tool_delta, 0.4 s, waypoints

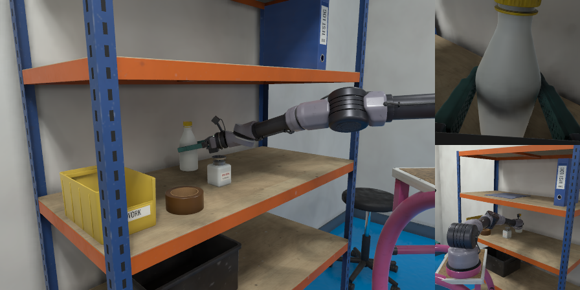R -134 230 1187, -96 22 18, 19 1 98, 68. Camera 339, 0 18 98, 100 1 0

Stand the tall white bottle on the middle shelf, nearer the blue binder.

R488539356489500502494
